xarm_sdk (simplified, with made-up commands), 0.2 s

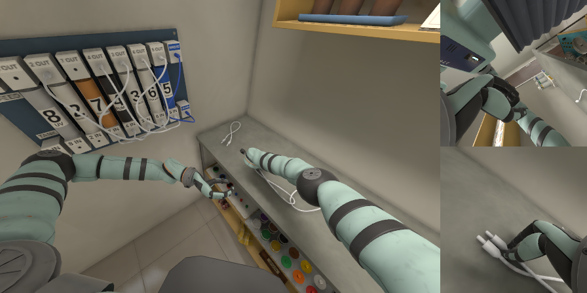R 617 -104 863, 15 11 -98, 58 -81 0, 0, tips 13 29 106, 14 46 106, 5 37 62. L 349 36 1071, 42 -89 -16, 87 44 -21, 25, tips 13 -21 104, 18 -59 105, 3 -58 105. Base. Head 10 42. Camera 88 17 1498, 71 13 -69, 17 -99 0
right.set_servo_cartesian([617.3, -104.0, 863.1, -179.8, -10.9, 35.7])
right.set_gripper_position(0)
right.move_thumb(12.8, 29.0, 105.8)
right.move_index(13.8, 45.7, 105.9)
right.move_middle(5.1, 37.0, 62.2)
left.set_servo_cartesian([349.3, 35.8, 1070.5, -127.0, 75.0, 169.0])
left.set_gripper_position(267)
left.move_thumb(13.1, -20.6, 104.2)
left.move_index(18.2, -58.7, 104.9)
left.move_middle(3.4, -58.2, 105.1)
base.move(0.0, 0.0, 0.0)
head.move(9.9, 41.9)

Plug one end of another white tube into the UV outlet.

right.set_servo_cartesian([618.0, -105.2, 860.1, -180.2, -10.9, 35.8])
right.move_thumb(12.8, 38.4, 104.6)
right.move_index(14.5, 40.3, 104.8)
right.move_middle(5.0, 37.0, 61.9)
left.set_servo_cartesian([350.0, 35.6, 1070.3, -127.1, 75.0, 168.9])
left.move_index(18.2, -57.9, 105.0)
left.move_middle(3.4, -57.8, 105.2)
base.move(0.0, -0.1, 0.0)
